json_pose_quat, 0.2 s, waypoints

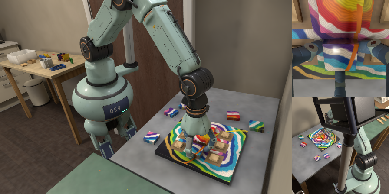R 528 54 34, 0 0 -100, 98 -20 0, 52, tips 0 -35 146, 30 18 146, -28 16 147. Base. Camera 856 -335 525, -74 48 -48, 59 80 -11
{"arm": {"position": [0.528, 0.054, 0.034], "rotation": [0.001, 0.775, 0.632, 0.000], "gripper": 0.052, "thumb": [0.000, -0.035, 0.146], "index": [0.030, 0.018, 0.146], "middle": [-0.028, 0.016, 0.147]}, "base": [0.000, 0.000, 0.000]}

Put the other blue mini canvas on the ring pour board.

{"arm": {"rotation": [-0.001, 0.776, 0.631, 0.002], "gripper": 0.038, "thumb": [0.000, -0.032, 0.146], "index": [0.028, 0.015, 0.146], "middle": [-0.027, 0.016, 0.147]}}
